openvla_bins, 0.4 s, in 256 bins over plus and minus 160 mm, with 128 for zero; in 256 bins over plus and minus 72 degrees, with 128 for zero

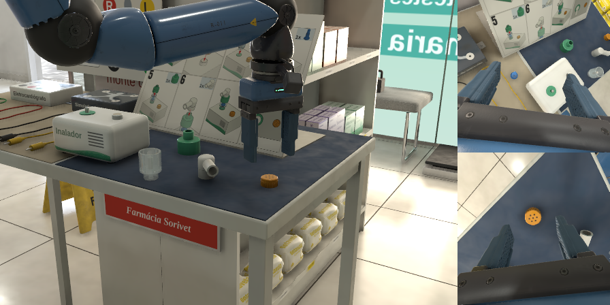R 68 -4 903, 0 95 32, -89 15 -44, 64. L -312 -259 1121, 66 68 31, 24 20 -95, 94. Camera 349, 0 -95 -32

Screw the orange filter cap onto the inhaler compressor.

128 143 133 128 128 128 133 128 128 128 128 128 128 255
